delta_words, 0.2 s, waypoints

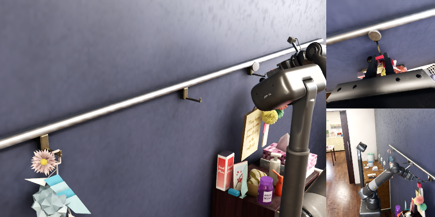R 453 438 1773, -58 52 63, 70 -7 71, 20. Camera 908, 0 32 95, 100 -1 0

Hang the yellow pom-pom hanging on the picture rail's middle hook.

R right 6 up 35 near 16 tipaway 0 close 2
